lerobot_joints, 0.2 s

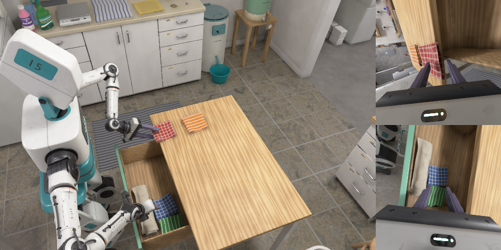R joints 12 94 -55 131 56 -26 -42, 339 -296 780, 38 34 -86, 91 0 41, 47. L joints 78 33 -127 126 0 -87 30, 467 141 810, 82 0 -57, -57 0 -82, 54. Torso joints 346. Base. Camera 290 -924 2077, 23 63 -75, 94 -33 1
{"right_j1.pos": 12.1, "right_j2.pos": 93.6, "right_j3.pos": -54.7, "right_j4.pos": 130.7, "right_j5.pos": 55.6, "right_j6.pos": -25.8, "right_j7.pos": -42.2, "right_grip.pos": 36, "left_j1.pos": 77.7, "left_j2.pos": 33.5, "left_j3.pos": -126.8, "left_j4.pos": 126.2, "left_j5.pos": 0.0, "left_j6.pos": -86.8, "left_j7.pos": 29.7, "left_grip.pos": 42, "t1.pos": 345.9, "forward.pos": 0.0, "left.pos": 0.0, "turn_left.pos": 0.0}

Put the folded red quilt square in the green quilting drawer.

{"right_j1.pos": 12.1, "right_j2.pos": 93.6, "right_j3.pos": -54.7, "right_j4.pos": 130.6, "right_j5.pos": 55.6, "right_j6.pos": -25.8, "right_j7.pos": -42.2, "right_grip.pos": 36, "left_j1.pos": 77.7, "left_j2.pos": 33.6, "left_j3.pos": -126.7, "left_j4.pos": 126.0, "left_j5.pos": 0.1, "left_j6.pos": -86.4, "left_j7.pos": 29.7, "left_grip.pos": 34, "t1.pos": 345.9, "forward.pos": -0.2, "left.pos": 0.0, "turn_left.pos": 0.0}
